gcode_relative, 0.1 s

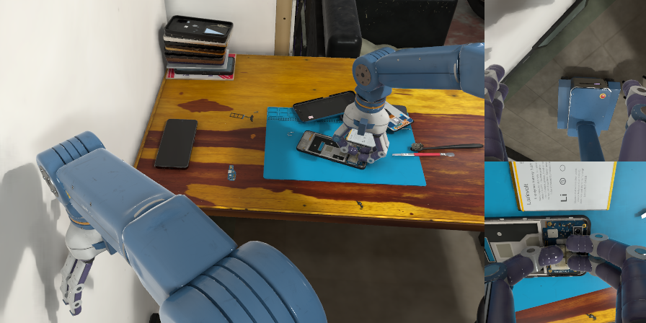R 651 -366 766, 0 0 -100, -89 -45 0, 3, tips 0 -11 129, 12 9 130, -12 9 130. L 659 225 885, 0 0 -100, 0 -100 0, 126, tips 0 75 145, 12 -74 147, -12 -74 147. Camera 220 331 1533, 54 -45 -71, -65 -76 -1

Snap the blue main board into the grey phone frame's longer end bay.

T1 G91 G1 X0.1 Y0.1 Z-2.7 A0.0 B0.0 C0.0 S3.7
